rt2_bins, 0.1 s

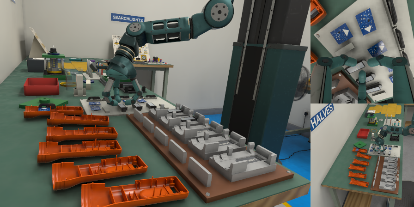R 390 -69 12, 0 0 -100, -82 -57 0, 29, tips 0 -23 136, 20 11 136, -20 11 136. Base. Camera 537 634 225, -35 -90 -27, -94 34 8

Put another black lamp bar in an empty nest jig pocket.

0 128 128 128 128 128 128 202 128 127 128 128 128 128 128 128 128 128 128 128
